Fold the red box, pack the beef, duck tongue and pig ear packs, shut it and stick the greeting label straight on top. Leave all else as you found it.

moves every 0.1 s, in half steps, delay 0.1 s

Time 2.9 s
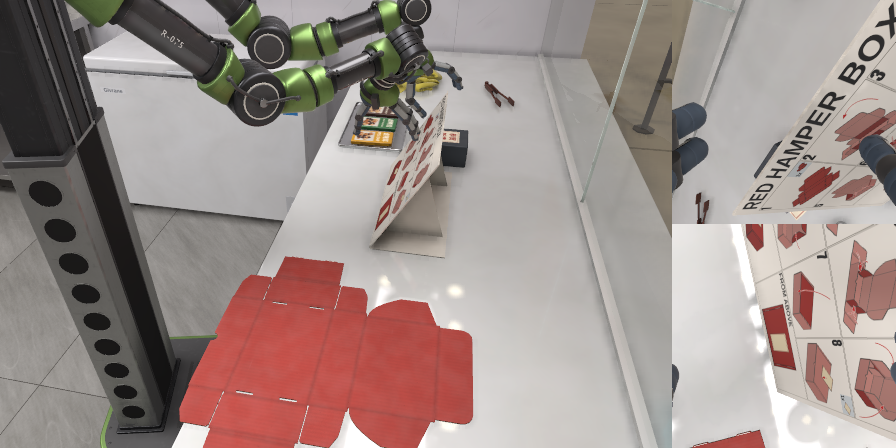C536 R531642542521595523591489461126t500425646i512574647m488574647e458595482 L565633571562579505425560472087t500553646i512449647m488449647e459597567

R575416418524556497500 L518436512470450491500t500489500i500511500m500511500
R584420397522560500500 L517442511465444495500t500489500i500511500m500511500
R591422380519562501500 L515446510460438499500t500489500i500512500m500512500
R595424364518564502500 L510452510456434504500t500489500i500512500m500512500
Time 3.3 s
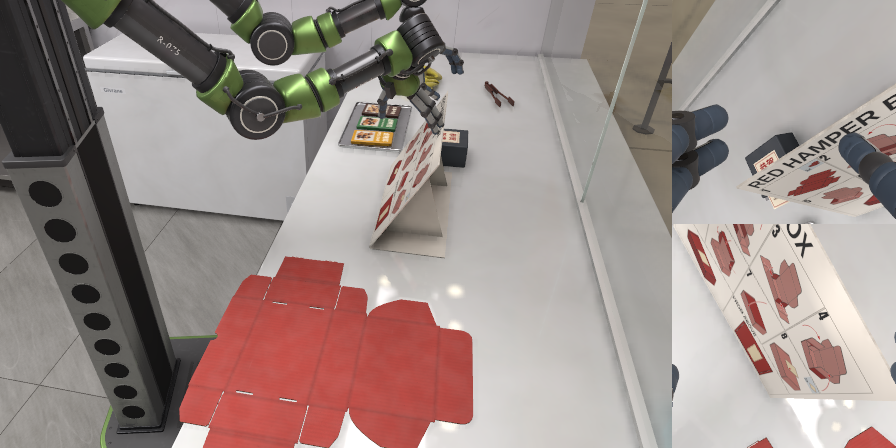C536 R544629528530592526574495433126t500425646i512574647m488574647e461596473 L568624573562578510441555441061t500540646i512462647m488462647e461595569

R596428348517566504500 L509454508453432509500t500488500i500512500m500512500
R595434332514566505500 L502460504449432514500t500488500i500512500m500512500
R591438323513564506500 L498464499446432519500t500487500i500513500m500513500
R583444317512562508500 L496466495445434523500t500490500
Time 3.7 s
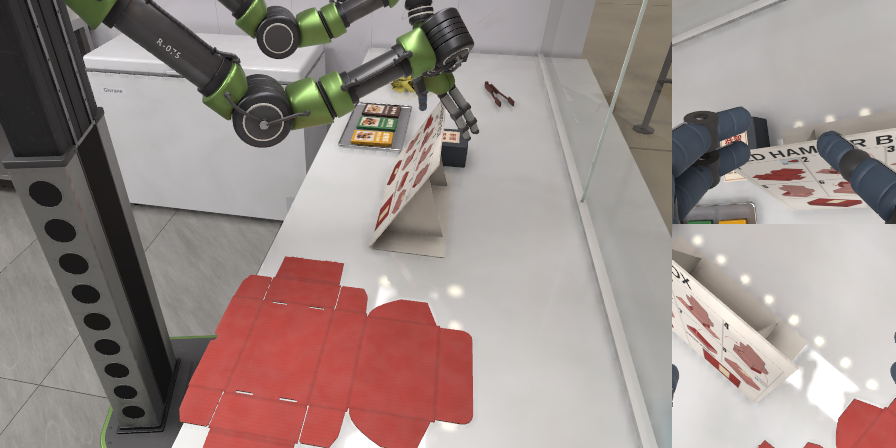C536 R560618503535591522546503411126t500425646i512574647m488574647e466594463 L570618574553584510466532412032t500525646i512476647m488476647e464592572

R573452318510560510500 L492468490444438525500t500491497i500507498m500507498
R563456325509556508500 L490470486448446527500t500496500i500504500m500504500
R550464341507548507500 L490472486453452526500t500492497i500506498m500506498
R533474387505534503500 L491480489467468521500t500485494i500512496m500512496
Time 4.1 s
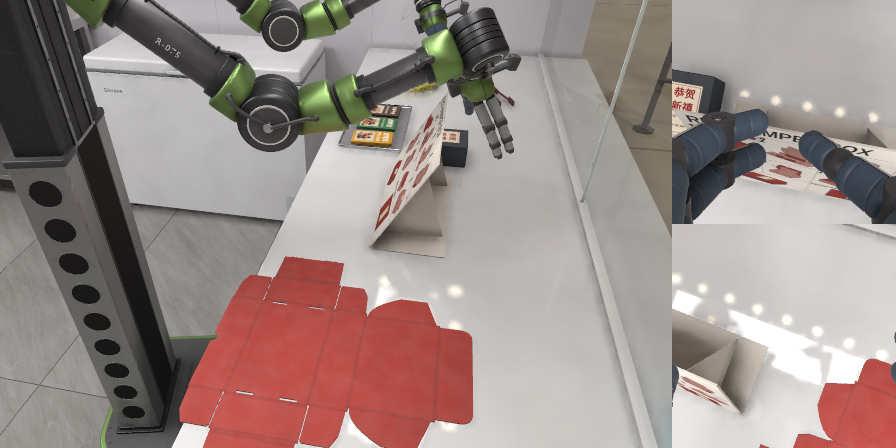C536 R572611476536592516516510402126t500425646i512574647m488574647e472589451 L569613572539592500494502400016t500517645i512483646m488483646e466589575

L493488493t500498500i500502500m500502500
Lt500495499i500505499m500505499
R499496494 L497496501497498501500t500508504i500495503m500495503
hold
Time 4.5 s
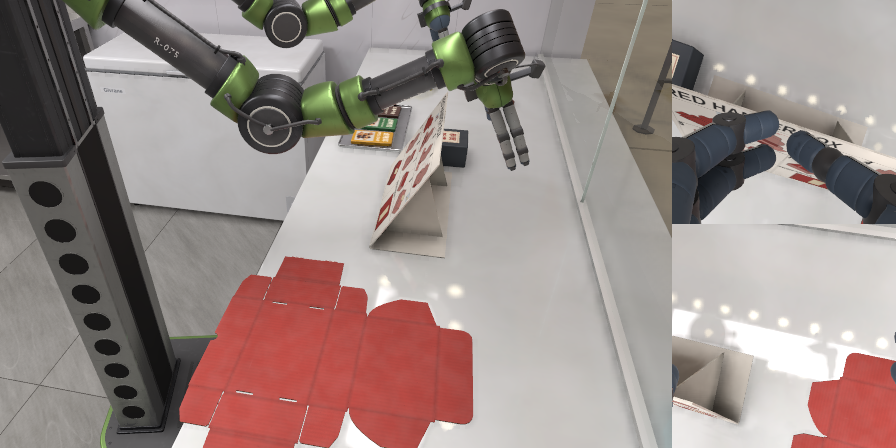C536 R574610468537592514508512401126t500425646i512574647m488574647e473588448 L568612571534594495502494400004t500510643i512489645m488489645e467588576

hold
Lt500503501
Li500499500m500499500
R496498499
R494496498
hold
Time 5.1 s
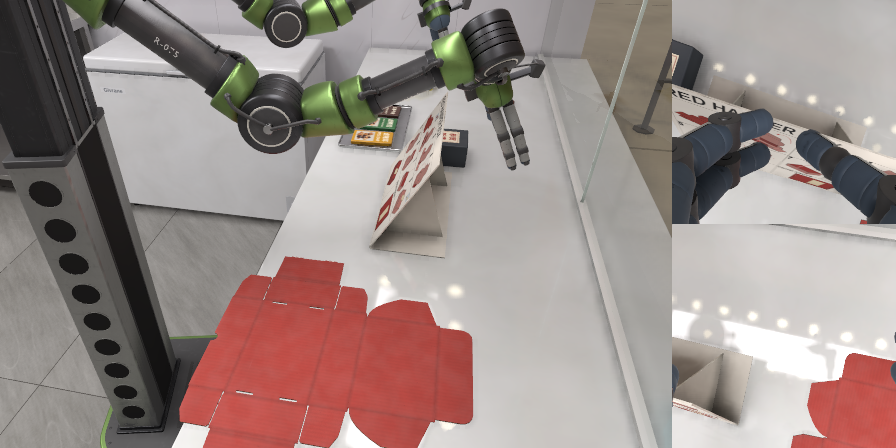C536 R574610468537592514508512401126t500425646i512574647m488574647e472588448 L568612571534594495502494400015t500516645i512485647m488485647e467588576

hold
hold
hold
B498499499
B491496496
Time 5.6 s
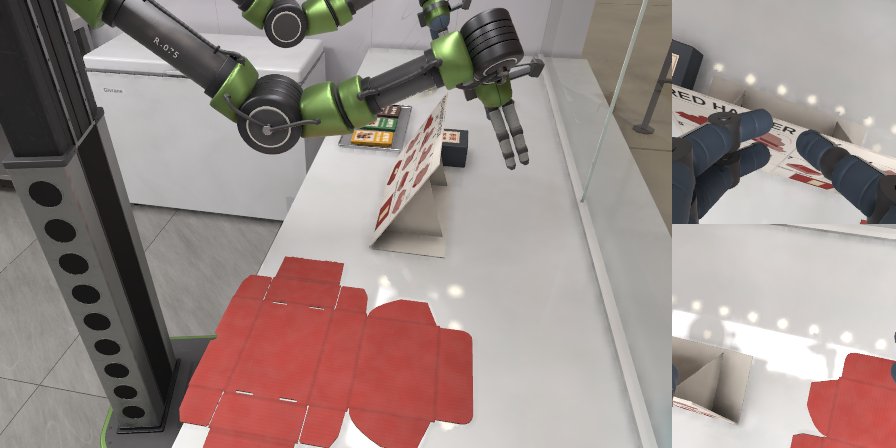C536 R574610468537592514508511401126t500425646i512574647m488574647e472588448 L568612571534594495502494400015t500516645i512484647m488484647e467588576

R496498499 B481491491
R491496496500500500500 B471486486
B462482481
R487492491 B454479478
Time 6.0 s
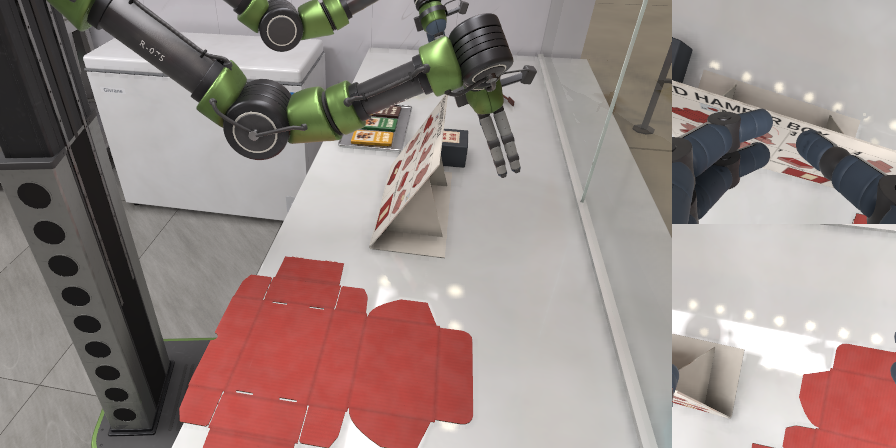C536 R565610458537592512505511401126t500425646i512574647m488574647e458589438 L562613561534594493499493400015t500516645i512484647m488484647e458589567

B447476475
B443474473
B440473471
B439473470
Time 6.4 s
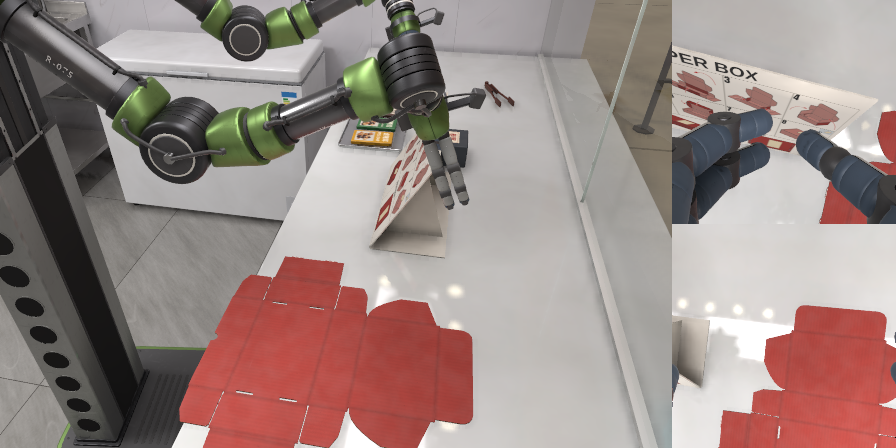C536 R536609432538592510497511401126t500425646i512574647m488574647e429588421 L541612535534594491491494401015t500516645i512484647m488484647e439588549

B439473470
B441474471
B445476473
B451478476
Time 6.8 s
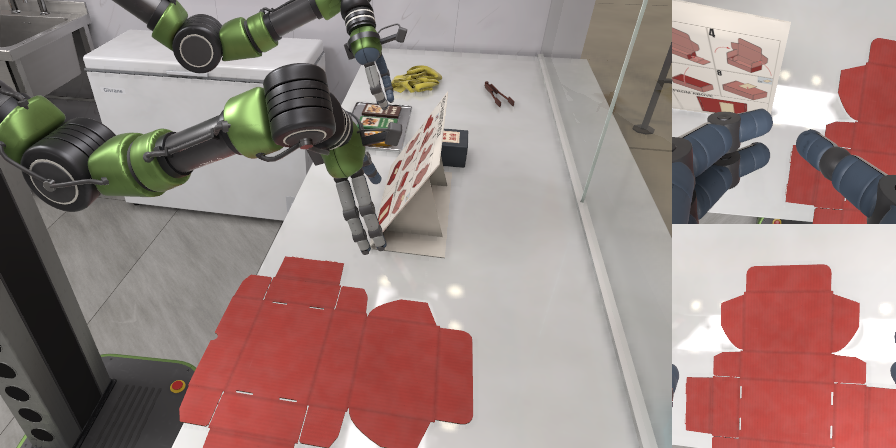C536 R503610406539592506489511401126t500425646i512574647m488574647e397588405 L518612509533594488482494402015t500516645i512484647m488484647e418588532

B458480480
B466484484
B475489488
B485493492
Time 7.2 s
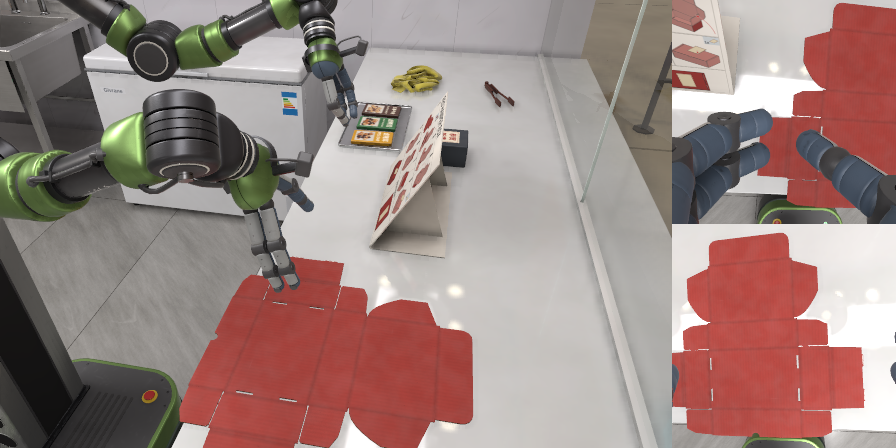C536 R480609391539592504483512402126t500425646i512574647m488574647e377588397 L500611492532594487477494403015t500516645i512484647m488484647e404588523

hold
hold
hold
hold
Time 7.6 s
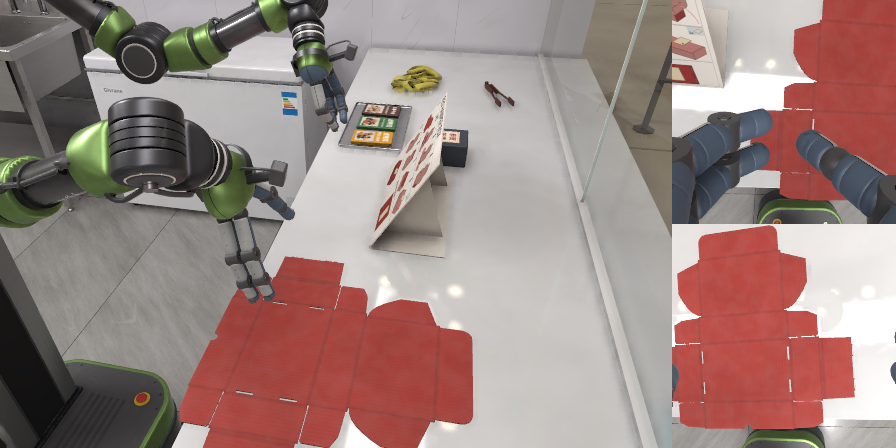C536 R478610389539592504482511402126t500425646i512574647m488574647e375588396 L499612490532594486476494403015t500516645i512484647m488484647e403588522

hold
hold
hold
hold
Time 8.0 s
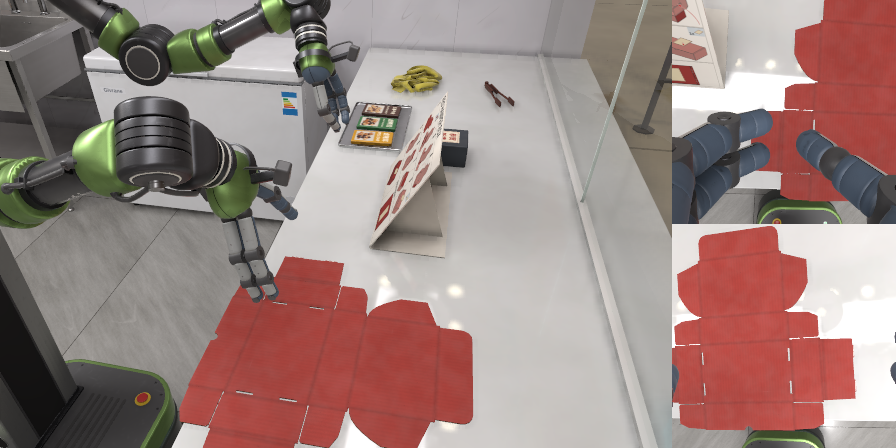C536 R477609389539592503482511402126t500425646i512574647m488574647e374588396 L498612490532594486476494403015t500516645i512484647m488484647e403588522

hold
hold
hold
hold
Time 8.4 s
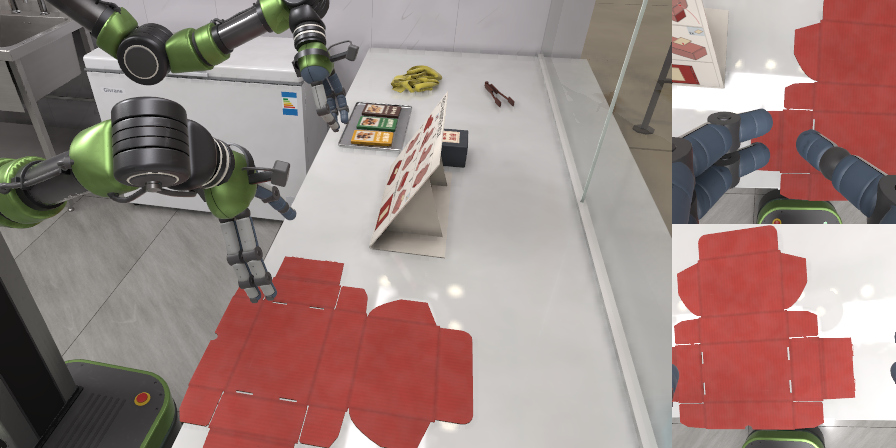C536 R478610389539592504482511402126t500425646i512574647m488574647e375588396 L499612490532594486476494403015t500516645i512484647m488484647e403588522

hold
hold
R497504501e506502499 L497504501e506502499
R497516501e506512499 L497516501e506512499
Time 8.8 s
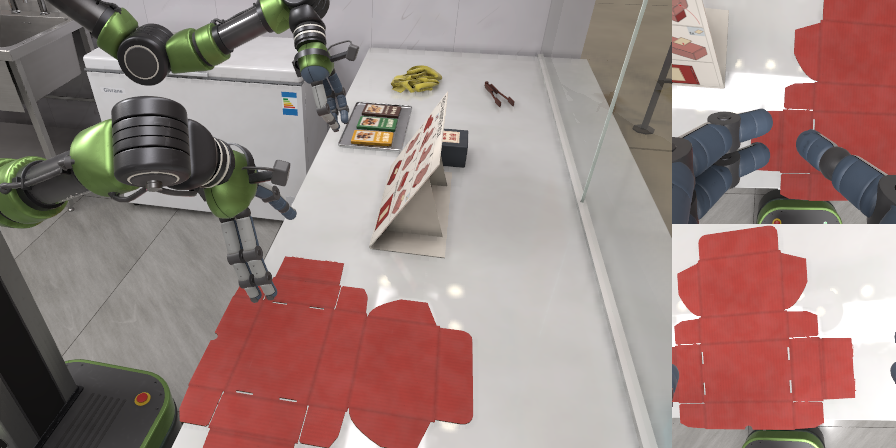C536 R477610389539592504482511402126t500425646i512574647m488574647e374588396 L498612490532594486476494403015t500516645i512484647m488484647e403588522

R499530502e506524499 L500530500e506524499
R497542501e504538498 L497542501e504536498
R497554501e503546499 L497552501e503546499
R497564501e501552498 L497564501e501554498
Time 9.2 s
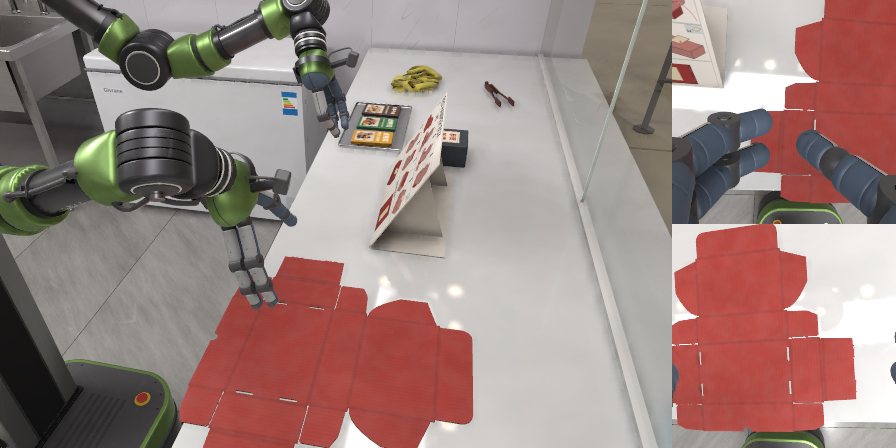C536 R478615389539592504482511402126t500425646i512574647m488574647e374594396 L499617490532594486476494403015t500516645i512484647m488484647e403594522

R497562501e503554499 L497562501e503554499
R497562501e503554499 L497562501e503554499
R497558501e503552499 L497558501e503554499
R497554501e504552498 L497554501e504552498
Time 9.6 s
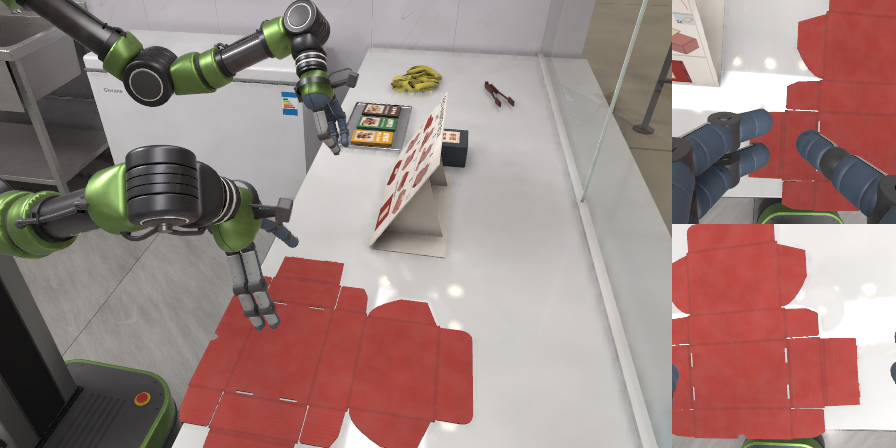C536 R478625389539592504482511402126t500425646i512574647m488574647e374603397 L499627490532594486476494403015t500516645i512484647m488484647e402603522

R497554501e504552498 L497554501e504552498
R497554501e504552498 L497556501e504552498
R497554501e504552498 L497554501e504552498
R497554501e504552498 L497556501e503552499
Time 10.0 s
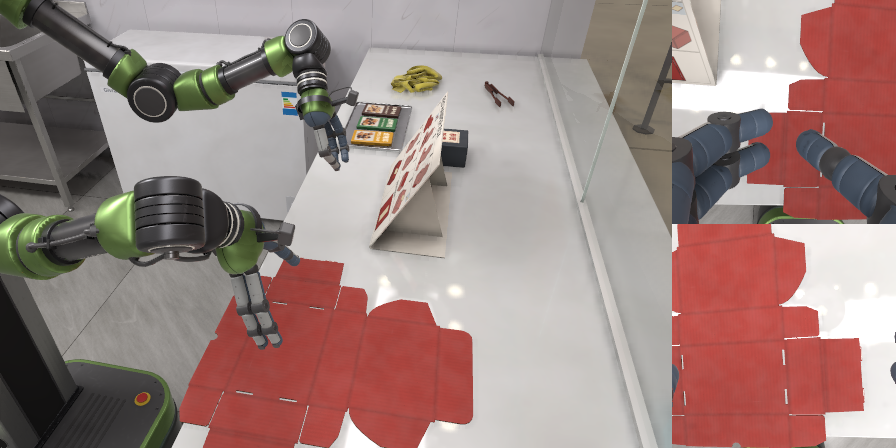C536 R478634389539592504482511402126t500425646i512574647m488574647e374612397 L499636490532594486476494403015t500516645i512484647m488484647e402612522

R497554501e506552499 L497554501e504552498
R497554501e504552498 L497554501e504552498
R497552501e506552499 L497552501e504552498
R497552501e506552499 L497552501e504552498
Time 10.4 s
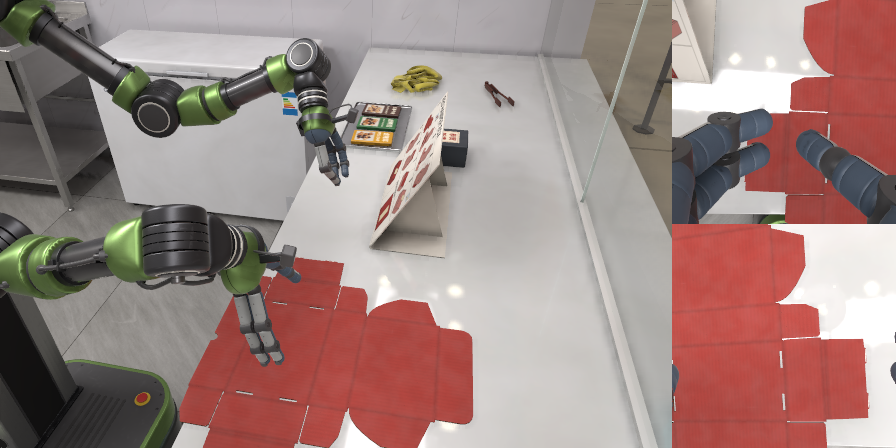C536 R478643389539592504482511402126t500425646i512574647m488574647e374621397 L499645491532594486476494403015t500516645i512484647m488484647e402621522

R497552501e506552499 L497552501e504552498
R497556501e504552498 L497556501e503554499
R497558501e503552499 L497556501e503554499
R497556501e503552499 L497556501e503552499
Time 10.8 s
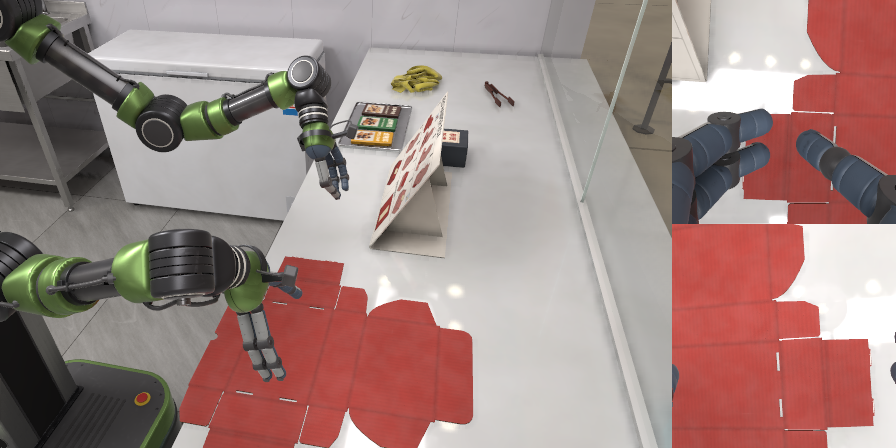C536 R478652389539592504482511402126t500425646i512574647m488574647e374630397 L499654491532594486476494403015t500516645i512484647m488484647e402630522

R497552501e504550498 L497552501e504550498
R497550501e504550498 L497552501e504550498
R497548501e506550499 L497548501e506550499
R497542501e507548497 L497542501e506550499
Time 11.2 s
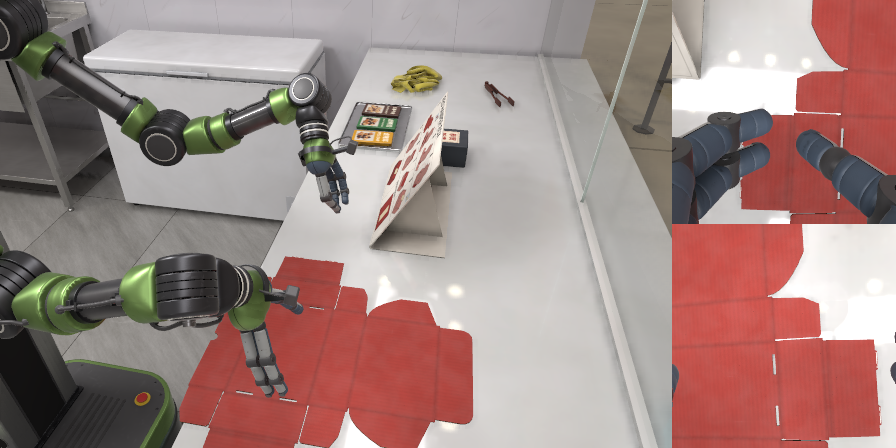C536 R478660389539592504482511402126t500425646i512574647m488574647e374639396 L499663491532594486476494403015t500516645i512484647m488484647e402638522

R498532499e507538497 L498532499e506540499
R498520499 L498520499
hold
hold
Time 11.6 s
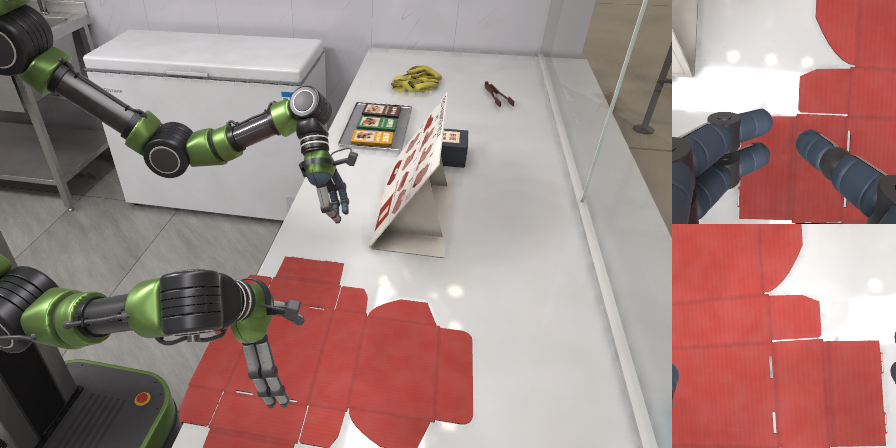C536 R478665389539592504482511402126t500425646i512574647m488574647e375644396 L499668490532594486476494403015t500516645i512484647m488484647e403644522

hold
hold
L497500501 B505499500
B515498500
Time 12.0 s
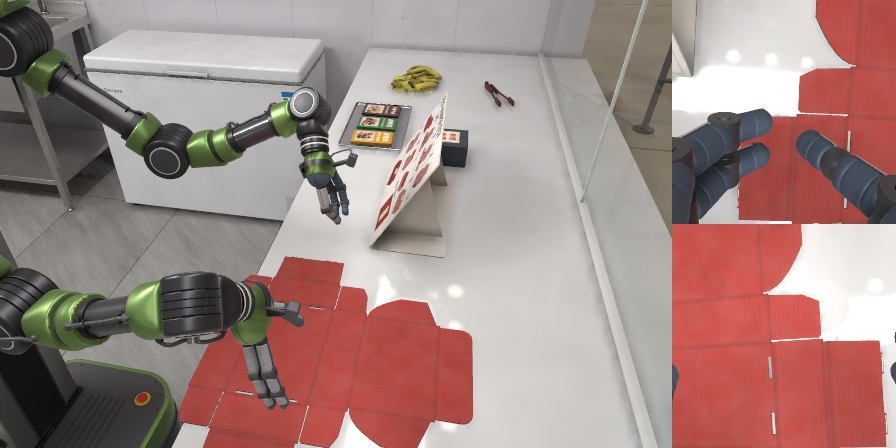C536 R478666389539592504482511402126t500425646i512574647m488574647e375644396 L499668490532594486476494403015t500516645i512484647m488484647e403644521

B526497499
B533496499
B534496499
B529496499
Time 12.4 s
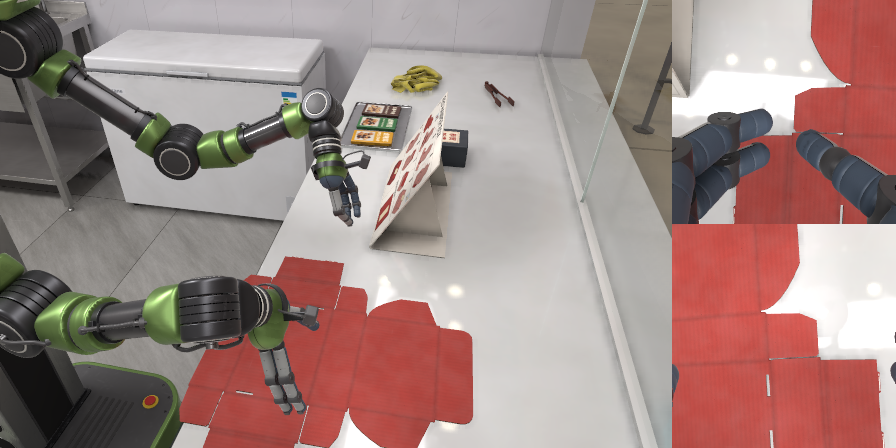C536 R489666385539592503482511402126t500425646i512574647m488574647e387644392 L510668486532594486476494403015t500516645i512484647m488484647e416643517

B518498499
hold
hold
hold
